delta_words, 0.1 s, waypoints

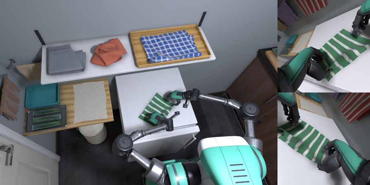R 308 1308 617, -6 100 -7, -86 -2 52, 46, tips 15 16 125, 21 77 125, 4 77 125, -13 77 122, -27 79 109. L 181 1307 476, 6 100 7, 68 1 -73, 46, tips 15 -16 125, 21 -77 126, 4 -77 126, -12 -77 121, -28 -79 109. Base. Camera 1360, 4 88 47, 100 -4 0

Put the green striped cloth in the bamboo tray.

R right 4 up 28 near 6 tipnear 1 cw 8 tipleft 1 close 1t500500500i500500500m500500500r500501500l500500500 L left 10 up 27 away 10 tipaway 1 cw 11 tipright 1 close 1t500500500i500500500m500500500r500500500l500500500 B500500500
